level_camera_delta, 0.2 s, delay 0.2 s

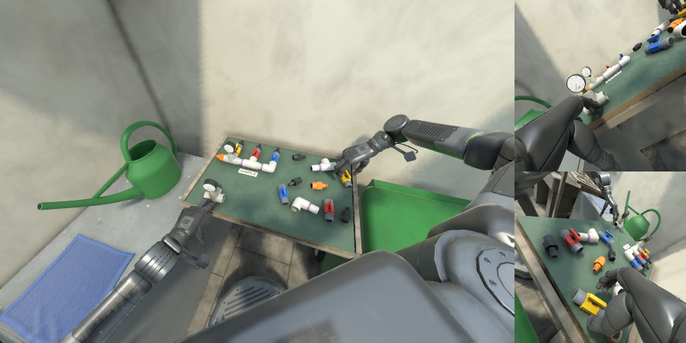R 365 533 442, 0 100 0, -99 0 -12, 50, tips 15 14 124, 24 80 125, 6 80 125, -10 40 66, -21 39 59. L -181 583 269, 10 91 41, -21 42 -88, 96, tips 15 12 123, 23 -106 124, 6 -106 125, -10 -40 66, -22 -39 60. Base. Head -20 49. Camera 599, 0 76 65, 100 0 0

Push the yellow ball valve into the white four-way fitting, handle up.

R500519499500500500501t500500500i500500500m500500500r500500500l500500500 L500500500t500500500i499500500m500500500r500500500l500500500
